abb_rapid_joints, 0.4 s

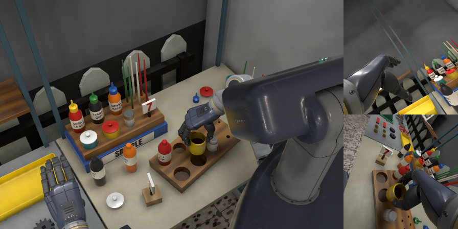R joints 78 14 -43 110 47 -103 -59, 374 -303 123, 1 0 -100, 73 68 0, 45, tips 15 13 124, 24 73 125, 6 73 125, -10 42 56, -22 41 51. L joints -46 -9 41 112 82 -24 -71, 507 80 255, 75 -44 -50, -43 25 -87, 96, tips 15 12 123, 21 -106 124, 4 -106 125, -13 -107 122, -28 -104 102. Torso joints 639. Base. Camera 2 336 1070, 39 -54 -75, -81 -59 0
T_ROB_R: MoveAbsJ [77.8,13.5,-43.2,110.3,47.0,-103.5,-59.0], vmax, fine, tool0;
T_ROB_R: g_MoveTo 44.8;
T_ROB_R: Set_thumb [15.4,13.0,124.4];
T_ROB_R: Set_index [23.5,72.9,125.5];
T_ROB_R: Set_middle [6.1,72.9,125.3];
T_ROB_R: Set_ring [-9.9,42.2,56.0];
T_ROB_R: Set_little [-21.6,41.5,51.0];
T_ROB_L: MoveAbsJ [-46.1,-9.5,41.4,111.6,81.6,-24.1,-70.7], vmax, fine, tool0;
T_ROB_L: g_MoveTo 96.0;
T_ROB_L: Set_thumb [15.0,12.0,123.1];
T_ROB_L: Set_index [21.1,-105.7,124.2];
T_ROB_L: Set_middle [4.0,-106.3,125.3];
T_ROB_L: Set_ring [-12.5,-106.9,121.6];
T_ROB_L: Set_little [-28.1,-104.4,102.2];
Set_torso [639.2];
Set_base [0.0,0.0,0.0];

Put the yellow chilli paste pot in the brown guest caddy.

T_ROB_R: MoveAbsJ [80.3,7.5,-43.5,109.8,43.1,-103.9,-66.5], vmax, fine, tool0;
T_ROB_R: g_MoveTo 29.8;
T_ROB_R: Set_thumb [16.2,35.1,120.5];
T_ROB_R: Set_index [22.7,61.0,122.9];
T_ROB_R: Set_middle [5.9,61.4,122.1];
T_ROB_R: Set_ring [-10.0,42.5,55.7];
T_ROB_R: Set_little [-20.9,40.6,51.5];
T_ROB_L: MoveAbsJ [-46.1,-9.5,41.4,111.6,81.6,-24.0,-70.8], vmax, fine, tool0;
T_ROB_L: Set_middle [4.0,-106.2,125.3];
Set_base [-0.1,-0.1,0.0];
